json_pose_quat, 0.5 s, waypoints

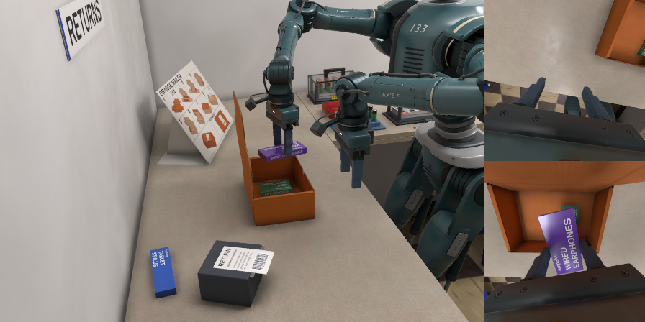R 471 16 154, 1 0 -100, 25 -97 0, 56. L 358 267 173, 0 -1 -100, 0 -100 1, 71. Base. Camera 674 1203 681, -6 -90 -43, -99 11 -8
{"right": {"position": [0.471, 0.016, 0.154], "rotation": [0.000, 0.992, 0.126, 0.004], "gripper": 0.056}, "left": {"position": [0.358, 0.267, 0.173], "rotation": [0.007, 1.000, -0.001, 0.000], "gripper": 0.071}, "base": [0.000, 0.000, 0.000]}

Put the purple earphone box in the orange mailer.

{"right": {"position": [0.495, 0.084, 0.137], "rotation": [-0.002, 1.000, 0.010, 0.007], "gripper": 0.053}, "left": {"position": [0.358, 0.267, 0.172], "rotation": [0.010, 1.000, 0.000, 0.001]}, "base": [0.000, 0.000, -0.001]}
